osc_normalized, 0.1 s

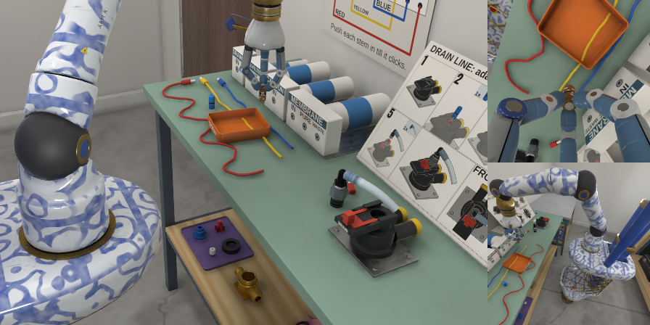R 539 196 157, 0 -1 -100, 100 -1 0, 10, tips 0 -13 146, 11 7 145, -12 7 146. Base. Camera -20 -788 674, 39 74 -54, 89 -45 3

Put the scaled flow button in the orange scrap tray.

[-0.005, 0.111, -0.068, 0.000, 0.000, 0.000, 1.00, 0.000, 0.000, 0.000, 0.000, 0.000, 0.000, 0.000, 0.000, 0.000, 0.000, 0.000, 0.000]
